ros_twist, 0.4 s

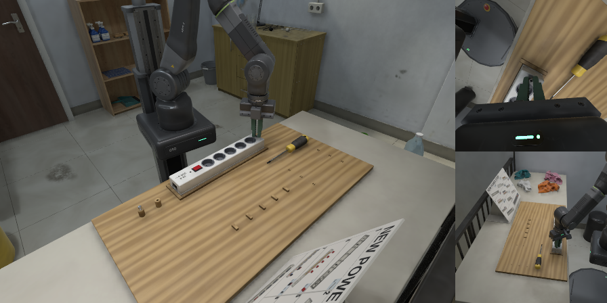R 381 175 75, 0 0 -100, 72 70 0, 8. Base. Camera 1012 -306 556, -71 41 -58, 52 86 -3

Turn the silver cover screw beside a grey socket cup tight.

twist: {linear: {x: 0.000, y: 0.002, z: 0.000}, angular: {x: 0.00, y: 0.00, z: -2.25}}
gripper: {position: 0.000}
cmd_vel: {linear: {x: 0.000, y: 0.000}, angular: {z: 0.000}}
